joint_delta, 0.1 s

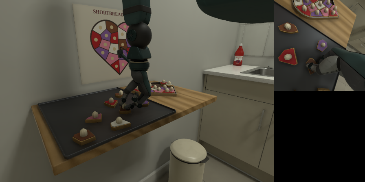R joints -10 58 127 -5 120, 393 81 22, 20 57 -80, -27 -75 -60, 0, tips 48 35 121, 20 43 118, 5 40 64. Torso joints 841. Base. Camera 26 406 234, 68 -68 -30, -71 -71 -1

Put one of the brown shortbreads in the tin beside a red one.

R500496503502500500t497504500i500499500m500500500 B500500500
